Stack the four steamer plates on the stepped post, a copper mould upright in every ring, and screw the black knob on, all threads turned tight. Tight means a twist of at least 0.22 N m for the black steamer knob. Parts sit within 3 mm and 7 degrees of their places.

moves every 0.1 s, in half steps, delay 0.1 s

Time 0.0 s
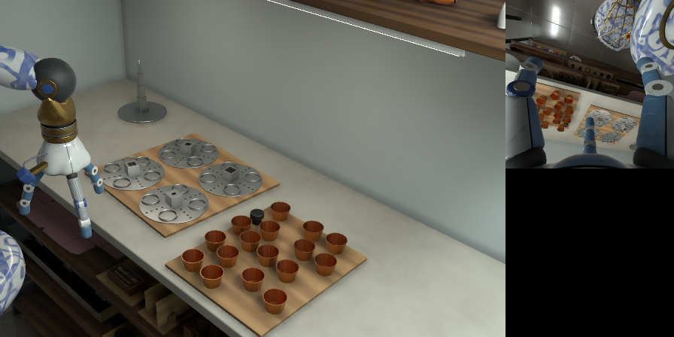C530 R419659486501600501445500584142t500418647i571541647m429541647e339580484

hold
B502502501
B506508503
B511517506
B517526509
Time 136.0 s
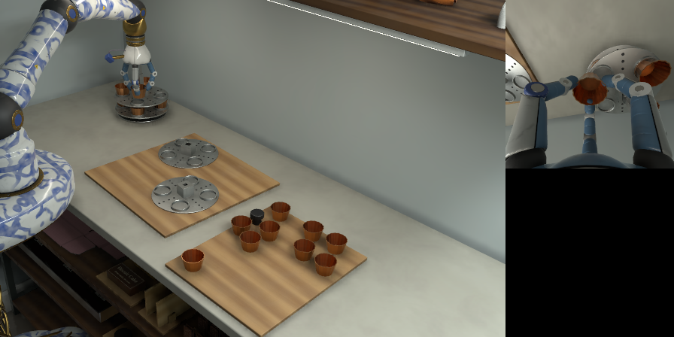C530 R413694713500600500498500600042t500472646i525514646m475515646e377619643

R499524509
hold
hold
R500498500501500498500
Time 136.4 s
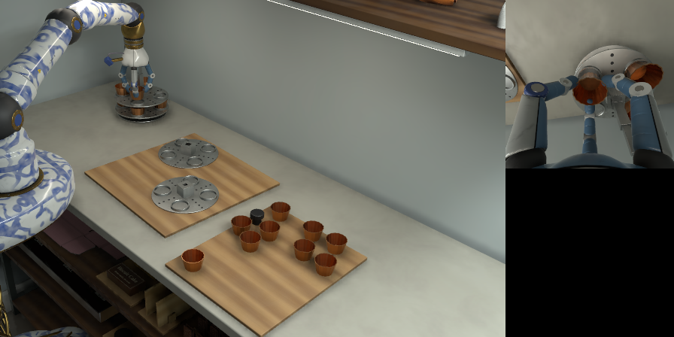C530 R410699719499600500494500600042t500472646i525514646m475515646e378625645

hold
hold
R501508498
R500518497
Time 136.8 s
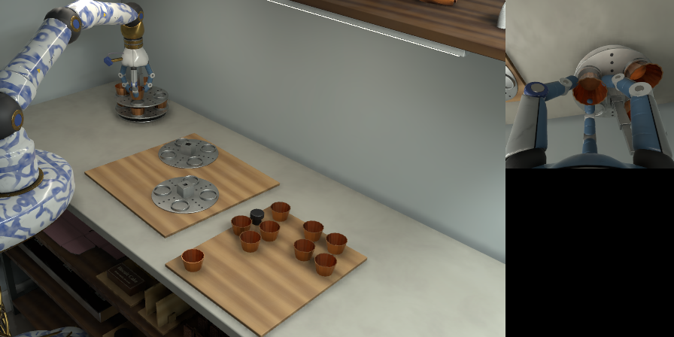C530 R410699719500600501494499600042t500472646i525514646m475515646e378624645

R500522497
R501518498
R500510500
hold
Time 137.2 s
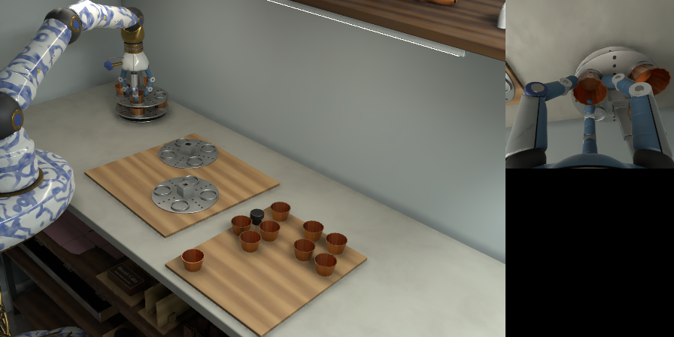C530 R410702719500600501494499600042t500472646i525514646m475515646e378625645

hold
Rm514492495
Rt500507498i489495496m510494496
Rt500502499i496498499m504498499
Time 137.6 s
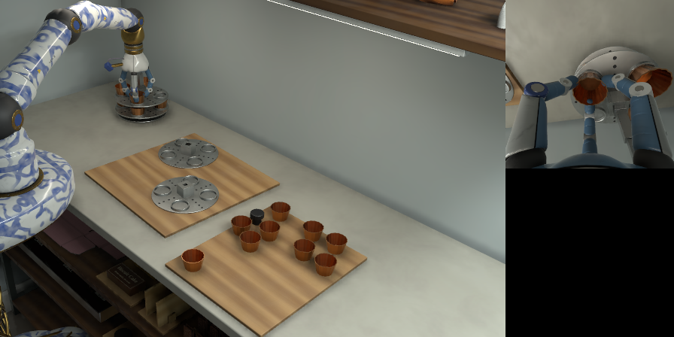C530 R410703719500600501494499600042t500472646i525514646m474515647e378625645

Rt500499500i501500500m500501500
Rt500499500i501501500m499501500
Rt500498500i501501500m499501500
Rt500498500i502501500m498501500
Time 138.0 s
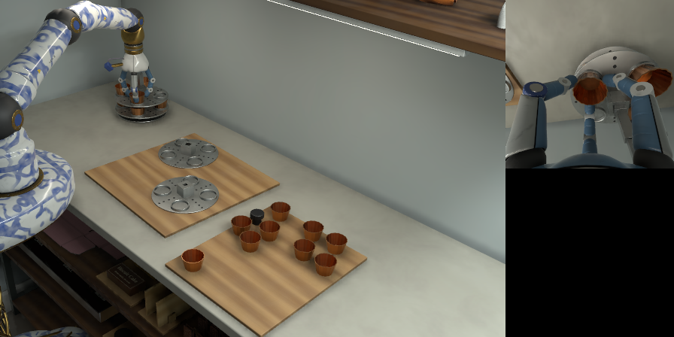C530 R410703719500600501494499600046t500470646i527515647m473516647e378625645

Rt500495500i505503500m495503500
Rt500493500i506504500m494503500
hold
hold
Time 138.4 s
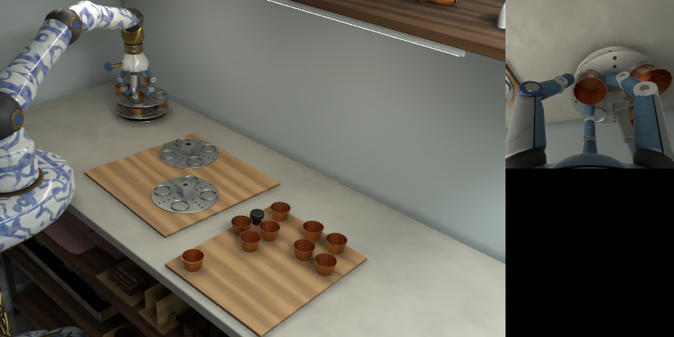C530 R410703719500600501494499600058t500464646i532518647m468519647e378625645

R501496498
R501476498
R505456494500502500500
R525454469501512498500
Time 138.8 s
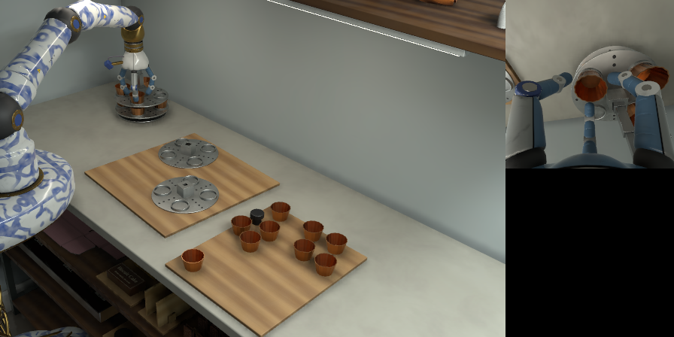C530 R410700719500600501494499600061t500462646i534519647m466519647e378624645

R548468441503522500500
R565484421503528500500e504432461
R570498413503532500500
R572506411503534500500
